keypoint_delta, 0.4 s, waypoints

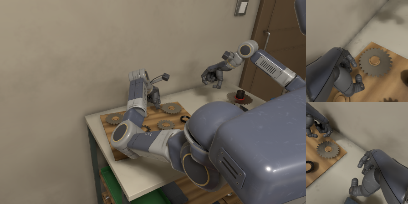R 285 467 952, -15 98 -16, -62 3 78, 18, tips 17 24 107, 17 70 108, 6 44 74, -10 40 66, -21 39 60. L 51 566 925, 35 94 -6, -7 -3 -100, 11, tips 18 -28 107, 18 -65 108, 6 -43 74, -10 -40 66, -21 -39 60. Base. Camera 1405, 2 51 86, 100 -4 0

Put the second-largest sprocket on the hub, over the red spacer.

R432558527484491481484491469t500501499i500495500m500500501r499500500l500500500 L504516502500499497500499506t500500500i500500500m500500500r500500500l500500500
